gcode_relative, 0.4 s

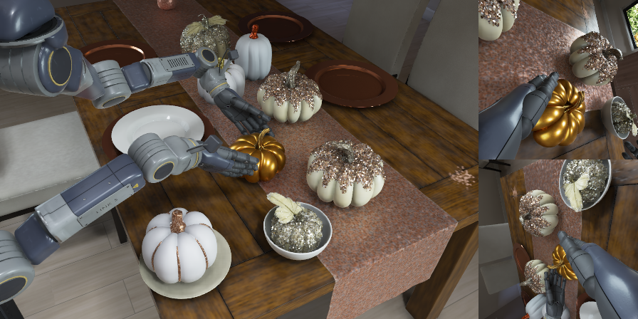R 360 425 228, 3 100 7, 53 5 -85, 28, tips 56 104 74, 26 140 101, 4 153 103, -17 144 97, -40 123 86. L 335 588 104, 37 -88 -30, -67 -48 57, 30, tips 56 -104 75, 27 -143 97, 4 -153 102, -18 -145 97, -40 -123 85. Camera 601 -298 794, -23 73 -64, 95 31 1

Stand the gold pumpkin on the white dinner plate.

T1 G91 G1 X0.0 Y0.0 Z0.0 A0.0 B0.0 C0.0 S27.8
T2 G91 G1 X-0.2 Y-9.6 Z0.0 A0.1 B0.0 C-0.5 S29.3
